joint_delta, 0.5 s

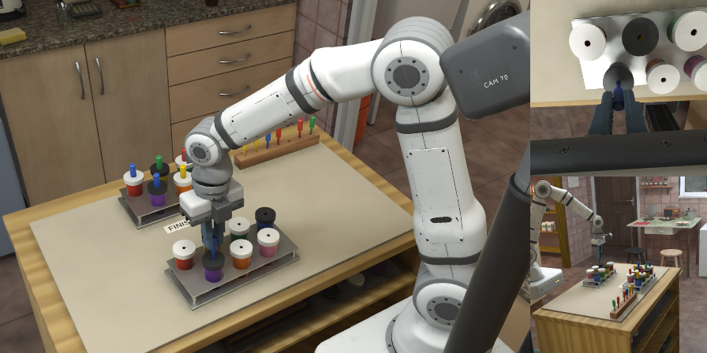R joints -36 15 116 2 50 33, 409 264 1046, -4 0 -100, 5 -100 0, 13. Torso joints 539. Base. Camera -305 631 1815, 66 -44 -61, -53 -85 5

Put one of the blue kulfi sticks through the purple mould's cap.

R500524515501460498515 B500500500
